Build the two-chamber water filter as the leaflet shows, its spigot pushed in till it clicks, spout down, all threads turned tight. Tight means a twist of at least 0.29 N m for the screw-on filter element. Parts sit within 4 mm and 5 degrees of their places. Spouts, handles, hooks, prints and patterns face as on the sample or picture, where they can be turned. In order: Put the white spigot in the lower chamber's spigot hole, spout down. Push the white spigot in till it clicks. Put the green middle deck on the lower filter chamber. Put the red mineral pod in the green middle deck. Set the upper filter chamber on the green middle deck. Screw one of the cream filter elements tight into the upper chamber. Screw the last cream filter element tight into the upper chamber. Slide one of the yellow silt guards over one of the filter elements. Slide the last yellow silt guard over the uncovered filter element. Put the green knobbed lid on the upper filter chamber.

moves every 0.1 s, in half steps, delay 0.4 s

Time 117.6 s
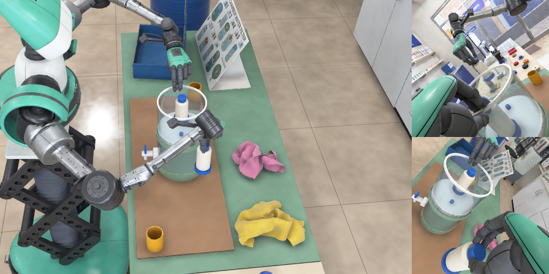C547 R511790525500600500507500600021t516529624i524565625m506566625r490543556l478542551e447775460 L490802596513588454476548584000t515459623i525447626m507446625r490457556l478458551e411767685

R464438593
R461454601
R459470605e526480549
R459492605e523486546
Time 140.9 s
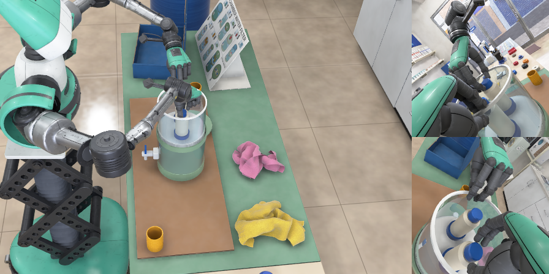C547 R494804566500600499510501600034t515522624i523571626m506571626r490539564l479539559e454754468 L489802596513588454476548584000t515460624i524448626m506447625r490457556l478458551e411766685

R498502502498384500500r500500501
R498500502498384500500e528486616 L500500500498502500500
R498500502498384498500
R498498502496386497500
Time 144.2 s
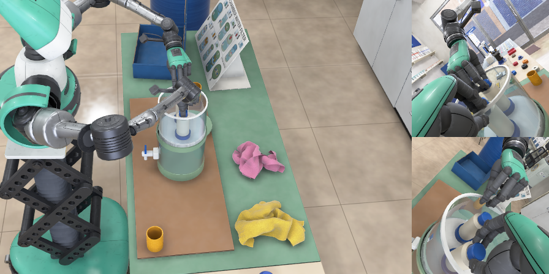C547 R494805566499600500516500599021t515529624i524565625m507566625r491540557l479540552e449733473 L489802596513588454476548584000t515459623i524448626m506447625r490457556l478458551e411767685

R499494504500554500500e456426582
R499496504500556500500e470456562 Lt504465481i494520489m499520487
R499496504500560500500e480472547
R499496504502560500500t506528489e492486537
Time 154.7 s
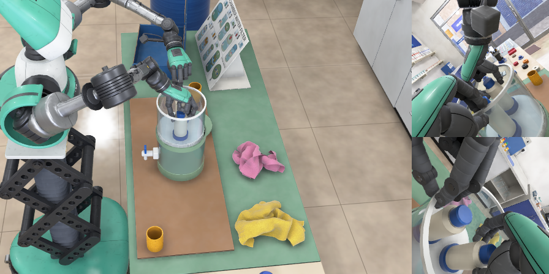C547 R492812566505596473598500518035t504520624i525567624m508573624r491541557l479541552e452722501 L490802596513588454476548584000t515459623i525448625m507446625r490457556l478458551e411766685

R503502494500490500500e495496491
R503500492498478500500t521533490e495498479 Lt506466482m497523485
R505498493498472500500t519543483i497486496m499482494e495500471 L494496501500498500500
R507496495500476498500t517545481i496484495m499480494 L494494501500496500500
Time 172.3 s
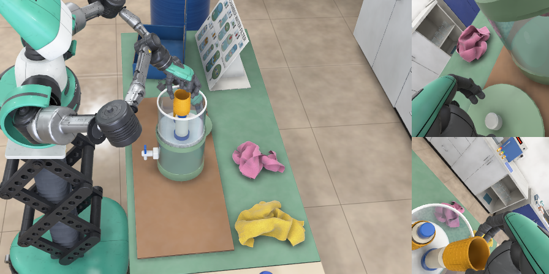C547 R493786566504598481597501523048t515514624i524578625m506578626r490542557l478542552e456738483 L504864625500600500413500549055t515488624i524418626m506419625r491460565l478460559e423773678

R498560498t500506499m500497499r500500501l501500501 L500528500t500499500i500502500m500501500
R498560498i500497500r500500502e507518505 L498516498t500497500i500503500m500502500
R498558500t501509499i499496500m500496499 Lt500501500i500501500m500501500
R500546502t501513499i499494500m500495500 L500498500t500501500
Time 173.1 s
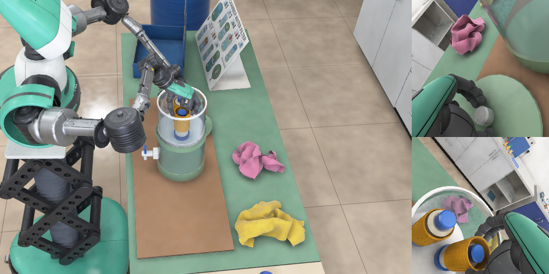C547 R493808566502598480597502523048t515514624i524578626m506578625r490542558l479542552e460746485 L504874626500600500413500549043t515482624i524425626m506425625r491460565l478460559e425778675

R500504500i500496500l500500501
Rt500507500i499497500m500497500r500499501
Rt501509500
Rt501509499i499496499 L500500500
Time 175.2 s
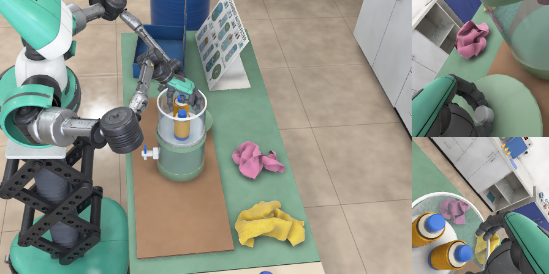C547 R494795562502599484597502524059t515509625i524584625m506584625r490541564l479539558e455742475 L504862627501600500413501549023t515472624i524434625m506433625r490460559l479459554e421770679

R509516386508502501500 L494378497r499499499
R505514406506502503500 L492380497
R505508432504500501500 L494380497
R503504460504500501500 L497382495
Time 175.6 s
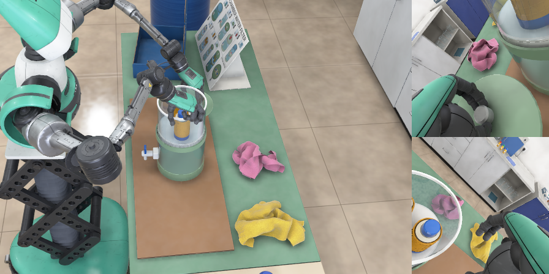C547 R496795539501600495597500524059t515509625i524584625m506584625r490541566l478539559e439751453 L503839625501600500413501549023t515471624i524434625m506434625r490458557l478458551e415762683

R503502484 L497382491e497462495
L495384481
R500500500 L493388466
L493398444
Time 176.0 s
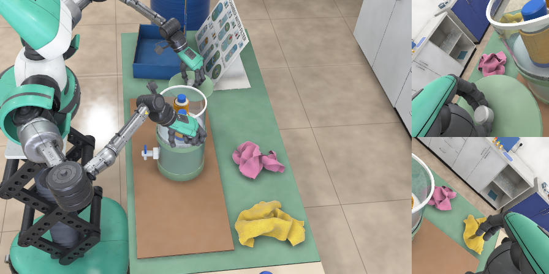C547 R497798523500600500597500524059t515509625i524584625m506584625r490541566l478539560e427756443 L502815625501600500413501549023t514472624i524434625m506434625r490458556l478458551e411757684

L495416422
L495438404e547456461
L495462392t503485496r500499500e552456454
L494482386e555462448
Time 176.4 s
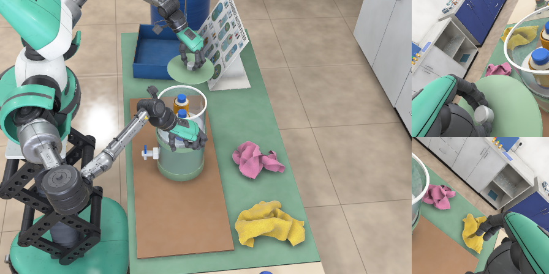C547 R497798522500600500597500523059t515509625i524584625m506584625r490541566l478539560e427757443 L500792620501600500413501549023t514472624i524434625m506434625r490458556l478458551e413750682

L495492382e558466441
L494504390e554474440
L494516402e548480443
L496530428
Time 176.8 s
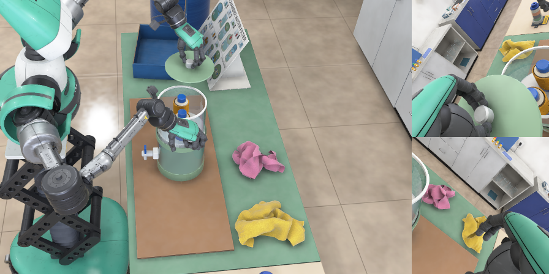C547 R497798521500600500597500523059t515509625i524584625m506584625r490541566l478539560e427757443 L499781600500600500413500549023t515472624i524434625m506434625r490457556l478458551e423741673

L498536465
L499530494
hold
hold
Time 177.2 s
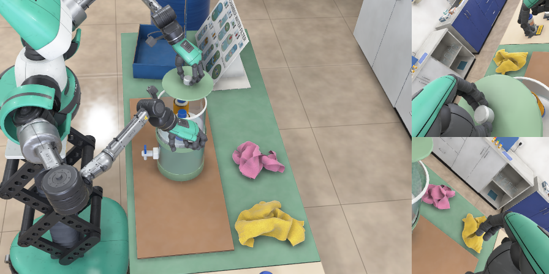C547 R497798521500600500597500523059t515509625i524584625m506584625r490541566l478539560e427757443 L498783579500600500413500549023t515472624i524434626m506434625r490457556l478458551e433737662

L498498500
hold
hold
hold
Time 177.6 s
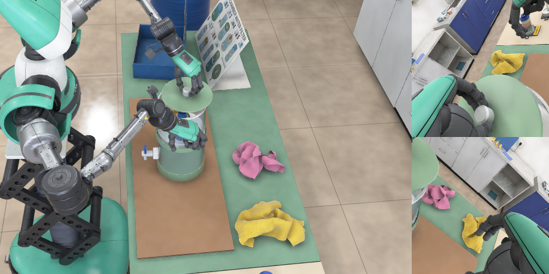C547 R497798522500600500597500523059t515509625i524584625m506584625r490541566l478539560e427757443 L498788577500600500413500549023t515472624i524434626m506434625r490457556l478458551e434739662

L488510498
L476520496498500502500
L476528496496500501500
L486526498
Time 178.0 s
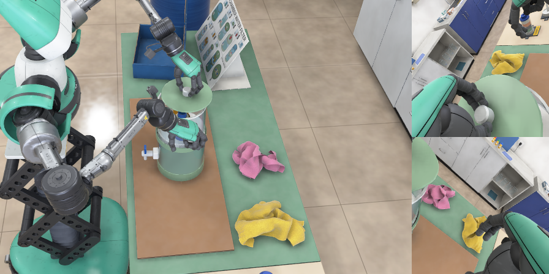C547 R497798521500600500597500523059t515509625i524584625m506584625r490541566l478539560e427757443 L498788576500600500413500549023t515472624i524434626m506434625r490457556l478458551e434739662

L494524499
L498518500
L500510500
hold
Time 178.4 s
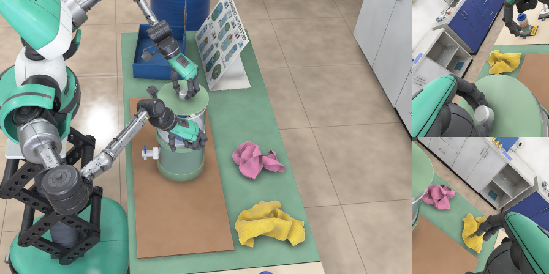C547 R497798522500600500597500523059t515509625i524584625m506584625r490541566l478539560e427757443 L495792576500600498413501549023t515472624i524434626m506434625r490457556l478458551e433741664

hold
Lt501489497i499507498m500505498
Lt500496499i500502499m500502499
L500498500t500501500i500499500m500499500
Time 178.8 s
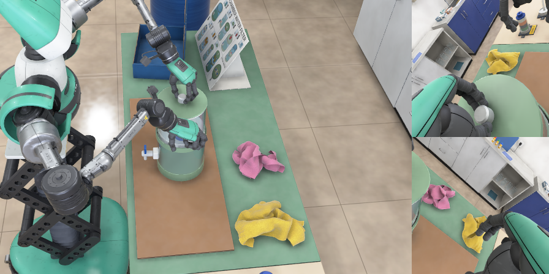C547 R497798522500600500597500523059t515509625i524584625m506584625r490541566l478539560e427757443 L494795575500600498413501549023t515472624i524434625m506434625r490457556l478458551e434742664

Lt500501500
L500496500t500502500i500498500m500498500
L498494500t500502500i500497500m500497500
L498482500t500506500i500493500m500494500r500501501l500501501
L497470504r500501502e492484501
L494456523m500496500r500502506l501502505
L486448548502498500500r500501504l501501504
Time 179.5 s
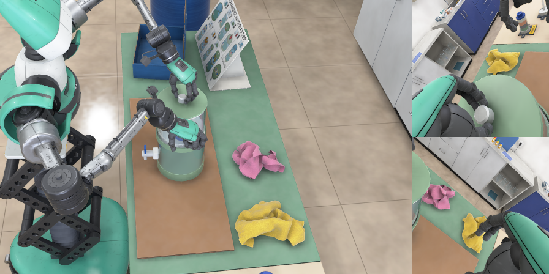C547 R497798522500600500597500523059t515509625i524584625m506584625r490541566l478539560e427757443 L494795575500600498413501549027t515474624i524432625m506432625r490457556l478458551e434741664

L477458577r500502504l501501506
L470474598t500501501r500502503
L466488610r500501503l500501504e418528570
L468490610t500501500l500500502e413528563
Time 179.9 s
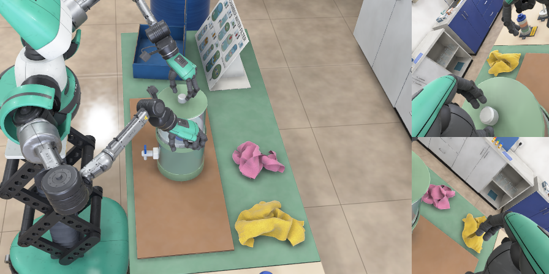C547 R497798521500600500597500523059t515509625i524584625m506584625r490541566l478539560e427757443 L494788578500600498413501549039t515480624i524426626m506426625r490459560l478460554e430739667

L468492610502502500500r500499502
L468494608
L469494602
L471496592
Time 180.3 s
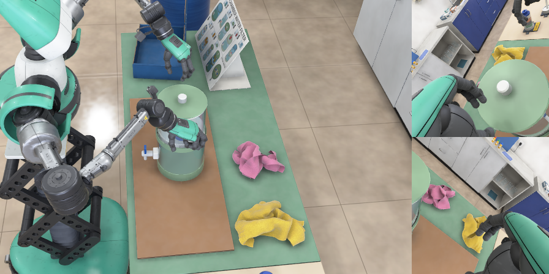C547 R497798522500600500597500523059t515509625i524584625m506584625r490541566l478539560e427757443 L487784598500600499413501548040t515481625i524426626m506426625r490461564l478461559e414744680

L478496571
L486498546
L494498521
L499498506
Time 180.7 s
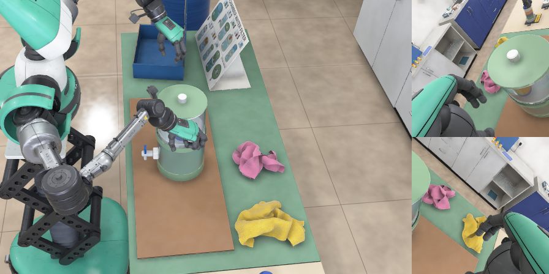C547 R497798522500600500597500523059t515509625i524584625m506584625r490541566l478539560e427757443 L481782619501600499413501549041t515481624i524426626m506426625r490460566l478461560e397753688

L500498500502500500500
hold
hold
hold
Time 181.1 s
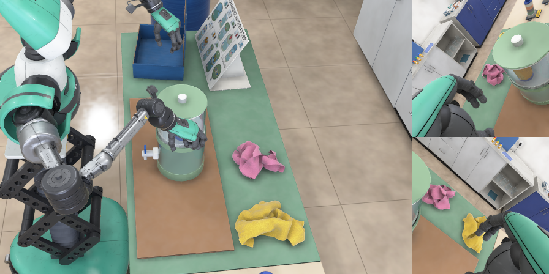C547 R497798522500600500597500523059t515509625i524584625m506584625r490541566l478539560e427757443 L478782628500600499413501549041t515481624i524426626m506426625r490460566l478461560e393755690

hold
hold
hold
hold
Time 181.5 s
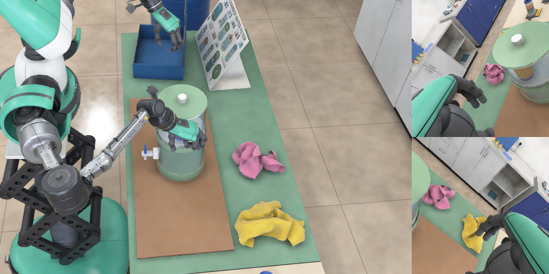C547 R497798522500600500597500523059t515509625i524584625m506584625r490541566l478539560e427757443 L478782628500600500413500549041t515481624i524426626m506426625r490460566l478461560e393755690

hold
hold
hold
hold
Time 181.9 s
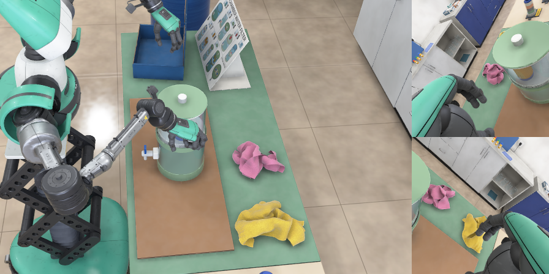C547 R497798522500600500597500523059t515509625i524584625m506584625r490541566l478539560e427757443 L478782628500600500413500549041t515481624i524426626m506426625r490460566l478461560e393755690

hold
hold
hold
hold
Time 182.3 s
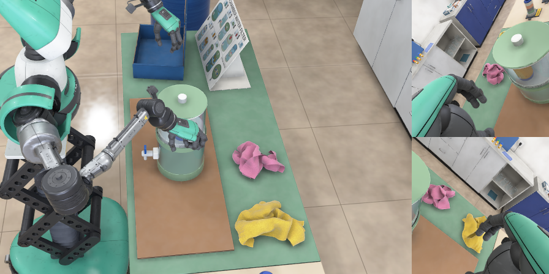C547 R497798522500600500597500523059t515509625i524584625m506584625r490541566l478539560e427757443 L478782628500600500413500549041t515481624i524426626m506426625r490460566l478461560e393755690

done
